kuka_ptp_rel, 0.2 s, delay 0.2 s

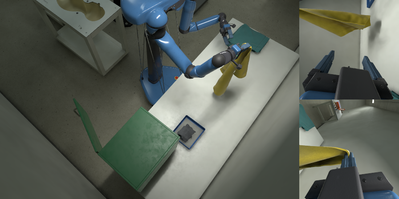R joints 2 52 107 71 -90 -110, 611 -25 1481, 34 93 -12, 4 11 99, 3. L joints 49 -11 118 83 -92 -162, 433 284 1090, 75 -65 -12, -10 8 -99, 90. Torso joints 757. Base. Camera 708 -1012 2608, -27 29 -92, 78 63 -3

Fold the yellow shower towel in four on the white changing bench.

R: GRIP(0.0)
